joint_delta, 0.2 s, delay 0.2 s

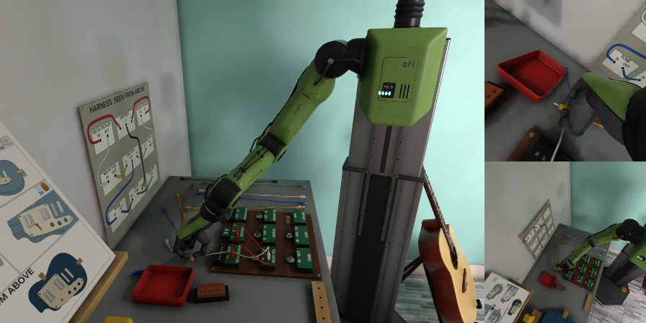R joints -2 32 87 -65 70, 453 -450 816, 9 4 -100, 48 -88 0, 0, tips 18 35 106, 19 55 108, 7 44 65, -10 42 57. Torso joints 799. Base. Camera 1025 8 1412, -82 -42 -38, -45 90 -2

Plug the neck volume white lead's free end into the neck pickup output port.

R509513550420486501t500506497i501494497m500500498r500500499
